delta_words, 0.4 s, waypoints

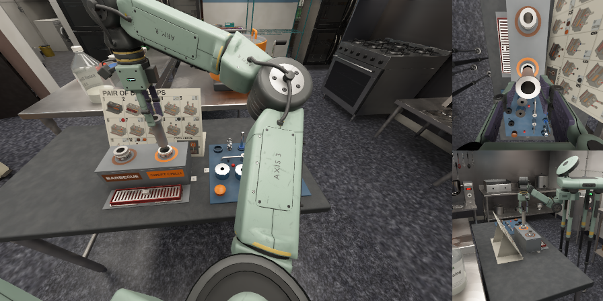R -221 253 417, 0 100 0, -9 0 100, 43. Base. Camera 1336, 0 69 72, 100 0 0

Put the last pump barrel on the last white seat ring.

R down 62 tipaway 0 close 10
